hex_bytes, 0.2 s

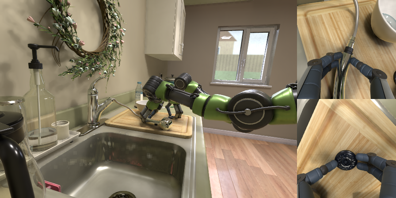R 156 272 876, 0 100 -1, 42 -1 -91, 40, tips 0 -28 128, 12 28 131, -12 29 130. L 3 250 777, -31 85 42, 69 -10 72, 21, tips 0 17 143, 12 -18 146, -12 -25 146. Camera 468, 1 18 98, 100 -4 0

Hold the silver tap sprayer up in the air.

8027FF7F1800800800CDC800800800800800800800800800800800800800800800F26800800800800800800800800800
